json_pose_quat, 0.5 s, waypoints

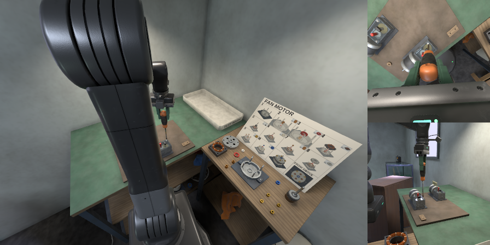R 443 -120 1105, 0 0 -100, -42 -91 0, 31. Camera -90 -30 1528, 71 -26 -66, -35 -94 0
{"arm": {"position": [0.443, -0.120, 1.105], "rotation": [0.001, 0.976, -0.216, 0.000], "gripper": 0.031}}

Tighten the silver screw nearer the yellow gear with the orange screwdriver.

{"arm": {"position": [0.445, -0.122, 1.105], "rotation": [-0.001, 0.928, 0.374, -0.001], "gripper": 0.000}}
